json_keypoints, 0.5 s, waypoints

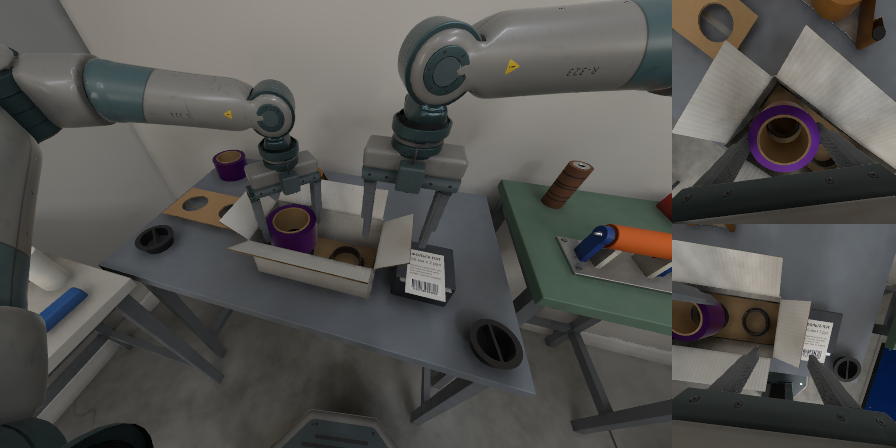R 444 -61 188, 0 0 -100, -17 -99 0, 88. L 522 154 107, 0 0 -100, 58 -81 0, 112. Base. Camera 137 10 503, 71 8 -70, 11 -99 0
{"right": {"points": [444.1, -61.4, 308.4, 453.0, -8.0, 188.3, 434.8, -114.9, 188.4]}, "left": {"points": [521.7, 153.5, 226.9, 559.7, 100.3, 106.7, 483.4, 207.4, 107.1]}, "base": [0.0, 0.0, 0.000]}

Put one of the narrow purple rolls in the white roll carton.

{"right": {"points": [443.5, -61.8, 308.1, 452.7, -8.3, 188.1, 434.5, -115.2, 188.1]}, "left": {"points": [521.6, 154.0, 220.9, 558.6, 102.2, 100.8, 484.3, 206.4, 101.1]}}
